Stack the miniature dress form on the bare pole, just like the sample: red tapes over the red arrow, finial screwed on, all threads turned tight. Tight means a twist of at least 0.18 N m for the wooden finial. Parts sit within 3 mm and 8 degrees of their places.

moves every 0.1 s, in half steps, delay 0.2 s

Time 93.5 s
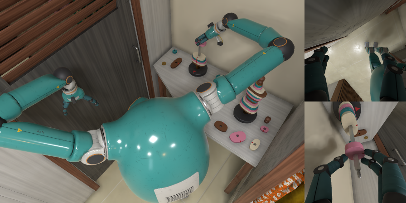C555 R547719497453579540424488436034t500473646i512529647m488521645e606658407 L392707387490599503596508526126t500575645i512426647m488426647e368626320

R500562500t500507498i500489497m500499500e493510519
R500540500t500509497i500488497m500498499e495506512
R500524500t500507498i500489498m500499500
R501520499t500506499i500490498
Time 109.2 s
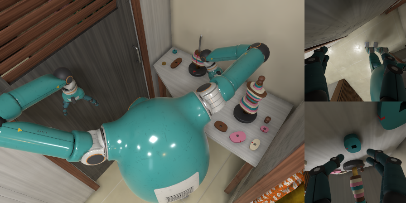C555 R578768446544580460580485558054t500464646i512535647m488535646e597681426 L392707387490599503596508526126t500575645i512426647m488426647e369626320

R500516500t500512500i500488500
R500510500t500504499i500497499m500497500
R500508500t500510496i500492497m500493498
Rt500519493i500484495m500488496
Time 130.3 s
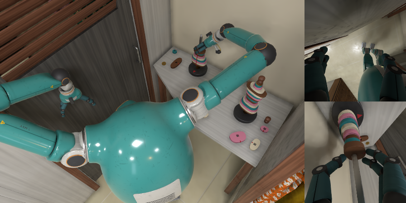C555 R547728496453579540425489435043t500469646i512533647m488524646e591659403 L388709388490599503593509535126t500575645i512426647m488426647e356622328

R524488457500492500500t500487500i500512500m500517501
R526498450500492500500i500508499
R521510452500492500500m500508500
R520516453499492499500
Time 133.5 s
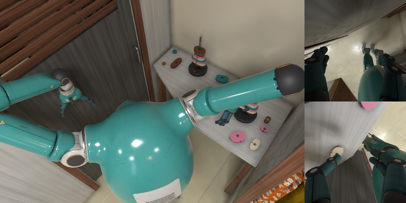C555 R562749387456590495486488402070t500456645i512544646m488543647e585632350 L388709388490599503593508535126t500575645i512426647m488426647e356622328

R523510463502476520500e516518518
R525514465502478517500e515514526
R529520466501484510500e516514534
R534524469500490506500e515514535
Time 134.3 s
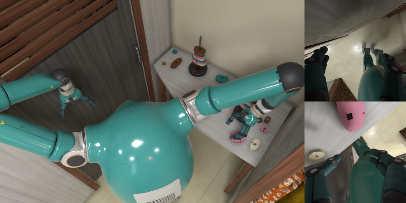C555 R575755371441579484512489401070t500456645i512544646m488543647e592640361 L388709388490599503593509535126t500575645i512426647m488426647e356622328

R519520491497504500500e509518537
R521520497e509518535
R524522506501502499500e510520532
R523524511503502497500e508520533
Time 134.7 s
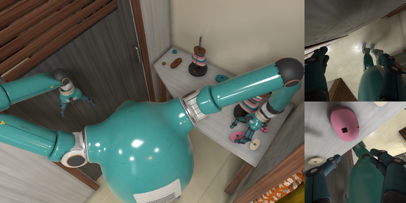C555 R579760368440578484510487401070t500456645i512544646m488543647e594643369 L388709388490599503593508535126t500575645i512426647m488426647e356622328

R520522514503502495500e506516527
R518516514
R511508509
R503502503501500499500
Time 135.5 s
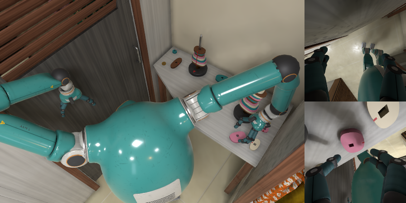C555 R585765372442580486509489401070t500456645i512544646m488543647e596647374 L388709388490599503593508535126t500575645i512426647m488426647e356622328

R501532501e507528534
R500532500t500505501i500495501m500496500e507528532
R500524500t500512501i500488501m500488500e505522520
R501516499t500512500i500488500e504516513
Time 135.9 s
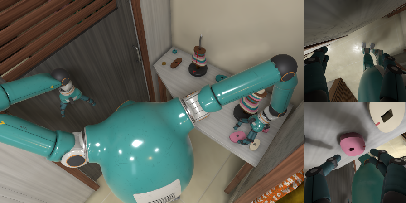C555 R585770372442580486509489401070t500456645i512544646m488543647e597653380 L388709388490599503593509535126t500575645i512426647m488426647e356622328

R500510500501500499500t500504500i500497500m500497500e501508510
Rt500511497i500491498m500493498e500504506
Rt500520495i500484497m500487497
Rt500525493i500479496m500482496
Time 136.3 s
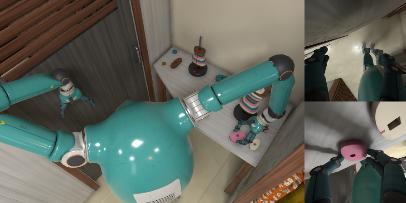C555 R585773372442580487508490401053t500465646i512536647m488534647e597655382 L388709388490599503593508535126t500575645i512426647m488426647e356622328

Ri500479495m500487497
R500500500i500476495m500491498
R497484500500502500500t500515496i500479496m500499500
R494464502503504500500t500510498i500482497m500504502
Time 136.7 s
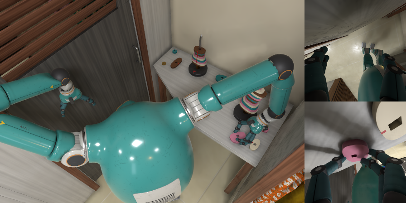C555 R585773372442580487508490401040t500470645i512538647m488517643e597655383 L388709388490599503593508535126t500575645i512426647m488426647e355622328

R484444512506506500500t500506499i500484498m500508502
R469432522508510500500t500504500i500486499m500509503
R448430535513516502500t500503500i500488499m500507502
R435436550515518502500m500505501
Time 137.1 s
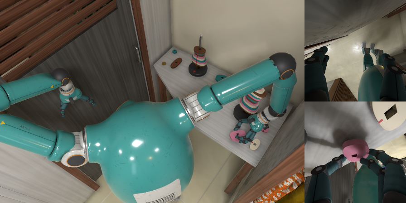C555 R582765374442581491505493400043t500469645i512538647m488521644e593644376 L388709388490599503593509535126t500575645i512426647m488426647e355622328

R431448564514520504500
R432458574514520504500i500488498m500501500
R436464581514522504500t500508498i500486498m500499500
R440468586512522505500t500509498m500498500
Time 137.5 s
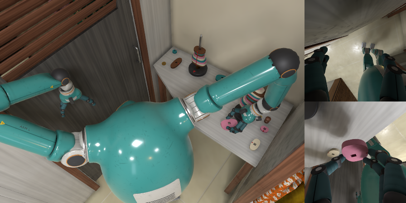C555 R569752385441580507491503400047t500467646i512537647m488527646e587632367 L388709388490599503593509535126t500575645i512426647m488426647e356622328

R442472589514522506500i500486498
R444474590511522506500
R448476592508522506500i500488498
R449476593508522506500
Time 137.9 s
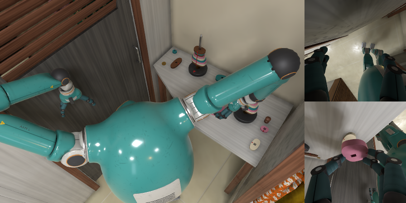C555 R556745404441577524475512404046t500468646i512537647m488525646e585630364 L388709388490599503593509535126t500575645i512426647m488426647e355622329

R451476595508522506500t500507499m500501500
R453472595505522506500i500489499
R459468595502520506500
R465464596500520506500
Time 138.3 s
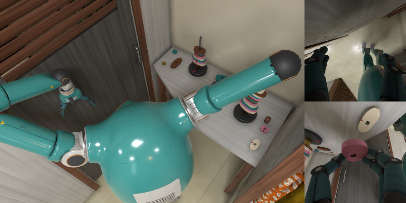C555 R544740425442572538460515410046t500467646i512537647m488525646e587633366 L388709388490599503593509535126t500575645i512426647m488426647e355622328

R478454595498518507500i500487498
R492444593497518505500
R511432581494518505500
R527422567491516505500
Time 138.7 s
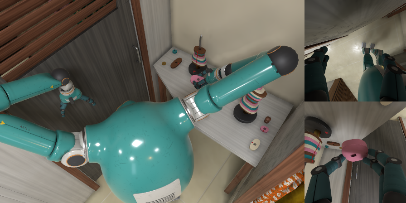C555 R538731445445570545447512416047t500467646i512537647m488526646e586632374 L388709388490599503593509535126t500575645i512426647m488426647e355622328

R542416556491514505500e454454503
R549416552490514504500e466466498
R545420559489514502500e480484507
R531426571486512502500e493500525
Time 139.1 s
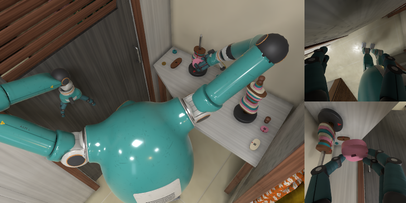C555 R544714459448572546437504422047t500467646i512537647m488526646e576622376 L388709388490599503593509535126t500575645i512426647m488426647e356622328

R513438587486512502500e500514545
R497448596486512502500e505524560
R487462594487510501500e506534570
R484464590489508499500e502536571
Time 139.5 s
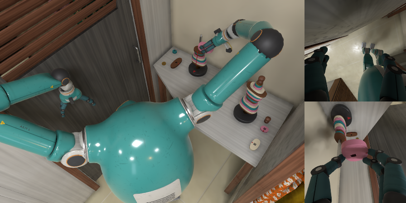C555 R549699476451576543431496428047t500467646i512537647m488526646e575625385 L388709388490599503593509535126t500575645i512426647m488426647e356622329

R482476573490508501500e495532563
R487484552496506501500e490520543
R493494528e490510528
R497496511500500500500e494502508
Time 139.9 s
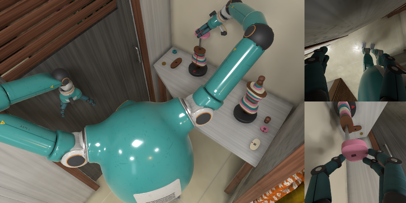C555 R546693493453579539427490433047t500467646i512537647m488526646e574631398 L388709388490599503593509535126t500575645i512426647m488426647e356622328

Re499500501
hold
hold
R500502500
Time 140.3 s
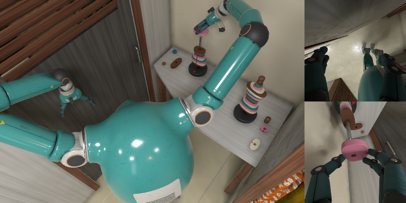C555 R546692495454580539426489433047t500467646i512537647m488526646e573631399 L388709388490599503593508535126t500575645i512426647m488426647e356622328

R501510501501502499500
R504518502
R506526500501502499500
R503532500
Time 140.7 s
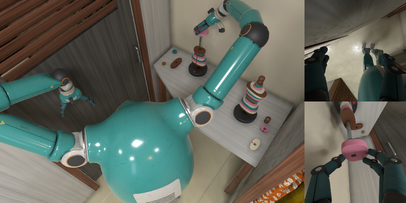C555 R546694495454580540426490434047t500467646i512537647m488526646e574632399 L388709388490599503593508535126t500575645i512426647m488426647e356622328

R503528500501500499500
R500522500
R500518500
R500518500
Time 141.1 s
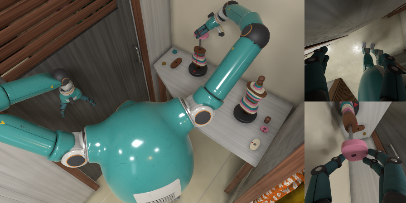C555 R547700495455580540425491434047t500467646i512537647m488526646e575633400 L388709388490599503593509535126t500575645i512426647m488426647e356622328

R500518500
R500520500
R500528500
R500542500
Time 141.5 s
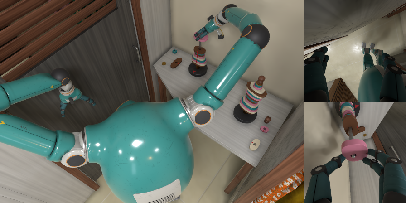C555 R547704496455580540425491434047t500467646i512537647m488526646e575635401 L388709388490599503593509535126t500575645i512426647m488426647e356622328

R500562500
R500574500
R500568500
R500550500
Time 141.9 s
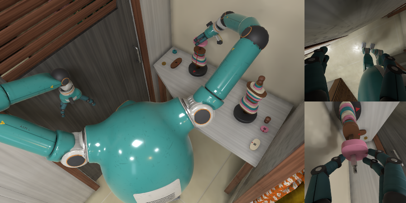C555 R547716496455580540425491434047t500467646i512537647m488526646e577639404 L388709388490599503593508535126t500575645i512426647m488426647e356622328

R500534500
R500522500
R500512500
R500508500
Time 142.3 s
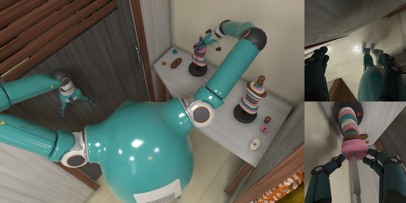C555 R547725496455580540425491434047t500467646i512537647m488526646e577643406 L388709388490599503593509535126t500575645i512426647m488426647e356622328

hold
Ri500489498
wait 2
R500500500t500503499i500494499
R500498500t500499500i500500501
Rt500498500i500501500m500502500
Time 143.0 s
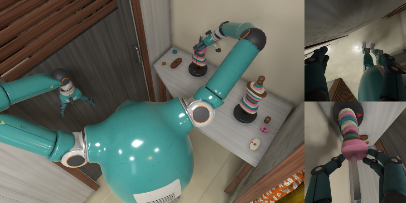C555 R547726496455580540425491434048t500466646i512537647m488526646e577643407 L388709388490599503593508535126t500575645i512426647m488426647e356622328

R501498499t500499500m500501500
R505488493500504500500t500499500i500501500m500503500
R512478487500510500500t500497500i500503500m500504500
R520476474500518503500t500489500i500511500m500516501
R525482462500524503500t500481500i500519500m500524501
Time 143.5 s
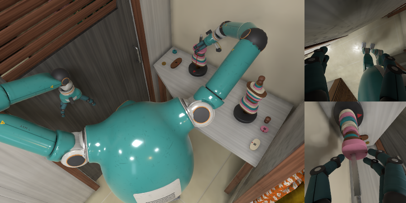C555 R548723494456580542423491437052t500465646i512539647m488528646e578641404 L388709388490599503593509535126t500575645i512426647m488426647e356622328

R531496451500532503500t500483499i500516499m500522500
R536510441500540503500t500489499i500508499m500514499
R540524437499548501500i500501499
R549536438499556501500m500503500
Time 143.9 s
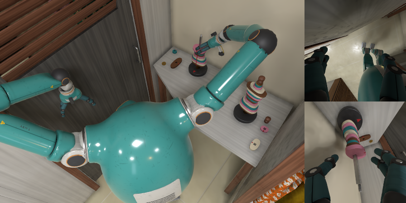C555 R554722485465579551411489456090t500446645i512556647m488551647e581634393 L388709388490599503593508535126t500575645i512426647m488426647e356622328

R554548446499562501500i500499500
R557556462497564500500
R554564476496564498500
R548572484499564499500
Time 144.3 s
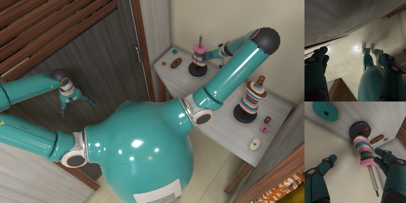C555 R566732474489579561401487499092t500445645i512555647m488554647e577629390 L388709387490599503593508535126t500575645i512426647m488426647e356622328

R542578490499562499500
R536582492499558496500e504554561
R533580498499554496500e517572552 Le496502498
R532572506499544496500e517572543 Le499502501
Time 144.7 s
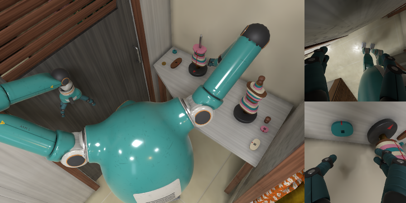C555 R576748472518579558410489543092t500445645i512554647m488554647e575636403 L388709388490599503593509535126t500575645i512426647m488426647e356622328

R526560511499534499500e501556540
R515550508499522499500
R505534503500510500500
R501520501
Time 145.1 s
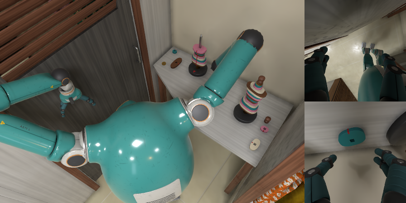C555 R582762473534579550425491565092t500445645i512554647m488554647e576649412 L388709388490599503593509535126t500575645i512426647m488426647e356622328

R500510500500500500500
hold
hold
R500500500
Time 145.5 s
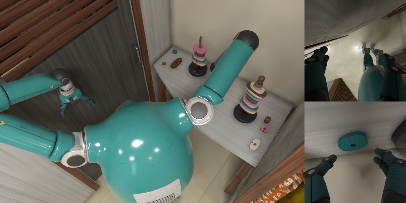C555 R582764473535579550426491566092t500445645i512554647m488554647e575651414 L388709388490599503593508535126t500575645i512426647m488426647e356622328

hold
R500504500
R501516499
R501526499
R501530499e491522516
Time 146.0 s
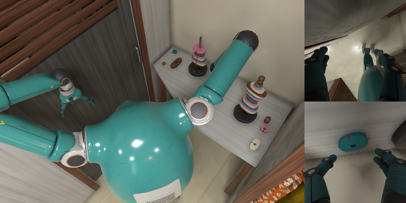C555 R582766473534579550426490566092t500445645i512554647m488554647e575652414 L388709388490599503593508535126t500575645i512426647m488426647e356622328

R500528500t500507500i500493500m500493500e476514524
R500522500501500501500t500512500i500488500m500488500e464506529
R499514499i500488500m500488500e463500528
R500506500t500503500i500498500m500498500e472498520
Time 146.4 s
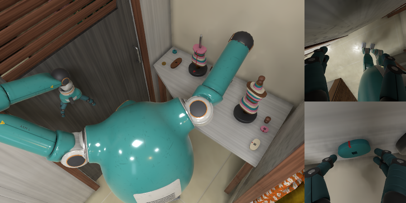C555 R582772473534579550426490566082t500450645i512549647m488549647e570655419 L388709388490599503593509535126t500575645i512426647m488426647e356622328

Rt500511500i500492500m500494500e481498512
R500504500t500521498i500484499m500487499
Rt500524497i500481499m500484499
Rt500526495i500475497m500483497
